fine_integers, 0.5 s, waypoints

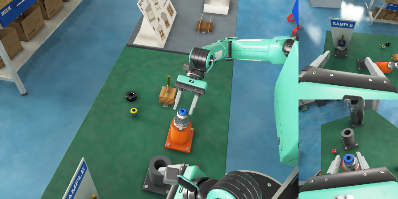R 465 -25 190, 16 78 -60, 98 -21 -1, 50. L 486 391 361, 71 -18 -68, -21 -98 3, 110. Base. Camera 429 635 943, 17 -66 -73, -97 -23 -2
46518,-2529,19011,-18647,-15023,-9260,4994,48629,39098,36145,27656,-2770,11927,11000,0,0,0

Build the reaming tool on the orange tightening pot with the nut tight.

46555,-7153,22264,-18998,-14987,-9087,4994,48621,39090,36154,27657,-2777,11944,11000,4,2,1
